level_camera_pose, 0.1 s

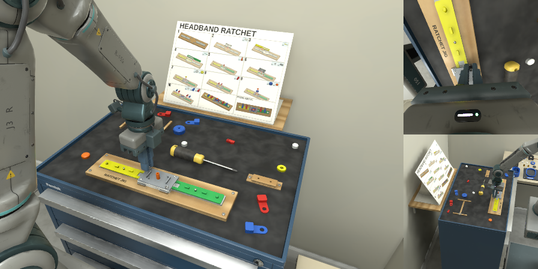R -144 498 583, 0 100 1, 50 -1 87, 8. Base. Camera 538, 0 57 82, 100 0 0
R464625396500600501550499587008 B500500500

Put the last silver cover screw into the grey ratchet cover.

R465625396500600500586500551000
